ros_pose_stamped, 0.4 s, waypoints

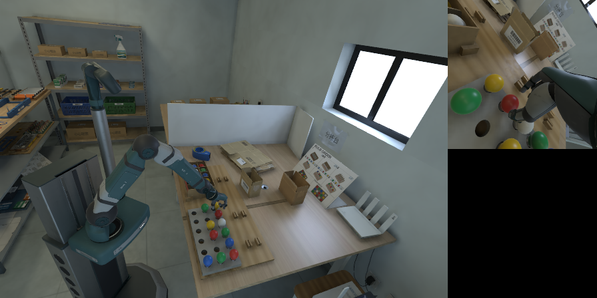R 431 408 854, 6 -4 -100, 62 79 0, 31, tips 15 15 124, 15 79 125, 6 43 74. Base. Camera 692 -426 1761, -27 82 -51, 93 37 10
pose: {position: {x: 0.4310, y: 0.4080, z: 0.8538}, orientation: {x: 0.325, y: 0.945, z: -0.012, w: 0.034}}
gripper: {position: 0.0310}
thumb: {thumb_x: 0.0147, thumb_y: 0.0150, thumb_z: 0.1244}
index: {index_x: 0.0150, index_y: 0.0786, index_z: 0.1254}
middle: {middle_x: 0.0063, middle_y: 0.0434, middle_z: 0.0737}
base: {forward: 0.0000, left: 0.0000, turn_left: 0.000}

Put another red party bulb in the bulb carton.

pose: {position: {x: 0.4288, y: 0.4065, z: 0.8283}, orientation: {x: 0.325, y: 0.945, z: -0.011, w: 0.034}}
gripper: {position: 0.0240}
thumb: {thumb_x: 0.0147, thumb_y: 0.0190, thumb_z: 0.1244}
index: {index_x: 0.0150, index_y: 0.0736, index_z: 0.1254}
middle: {middle_x: 0.0063, middle_y: 0.0434, middle_z: 0.0738}
base: {forward: -0.0001, left: 0.0000, turn_left: 0.000}
